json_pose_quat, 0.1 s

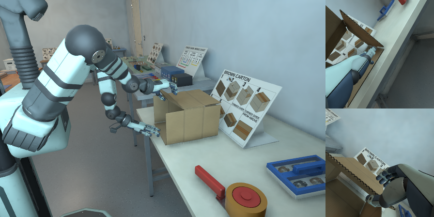R 563 -21 1010, 52 27 -81, 84 -1 54, 40, tips 13 13 105, 18 65 105, 3 65 105, -10 66 102. L 441 16 785, 22 -7 -97, -91 34 -23, 16, tips 47 -87 62, 22 -121 81, 4 -111 101, -15 -122 82. Base. Camera 277 -795 1282, 29 88 -38, 94 -33 -5
{"right": {"position": [0.563, -0.021, 1.010], "rotation": [0.106, 0.649, 0.696, 0.289], "gripper": 0.040, "thumb": [0.013, 0.013, 0.105], "index": [0.018, 0.065, 0.105], "middle": [0.003, 0.065, 0.105], "ring": [-0.010, 0.066, 0.102]}, "left": {"position": [0.441, 0.016, 0.785], "rotation": [0.071, -0.567, 0.815, -0.091], "gripper": 0.016, "thumb": [0.047, -0.087, 0.062], "index": [0.022, -0.121, 0.081], "middle": [0.004, -0.111, 0.101], "ring": [-0.015, -0.122, 0.082]}, "base": [0.000, 0.000, 0.000]}

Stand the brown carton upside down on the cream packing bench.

{"right": {"position": [0.538, -0.022, 1.023], "rotation": [0.119, 0.642, 0.702, 0.283], "thumb": [0.013, 0.012, 0.104], "ring": [-0.011, 0.066, 0.102]}, "left": {"position": [0.438, 0.039, 0.803], "rotation": [0.121, -0.517, 0.843, -0.081], "gripper": 0.022, "thumb": [0.047, -0.088, 0.062], "middle": [0.004, -0.124, 0.091]}}
